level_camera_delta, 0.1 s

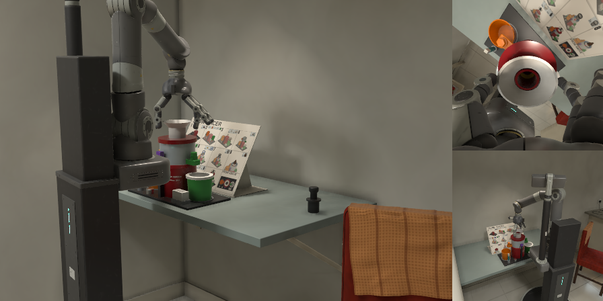R -189 294 2258, -1 100 0, 99 1 -15, 121, tips 0 -73 176, 30 125 157, 0 71 178, -30 125 157. Base. Camera 1317, 0 17 98, 100 1 0

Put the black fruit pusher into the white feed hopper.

R504473497500500500498t500502500i500499500m500497501r500500500 B500500500
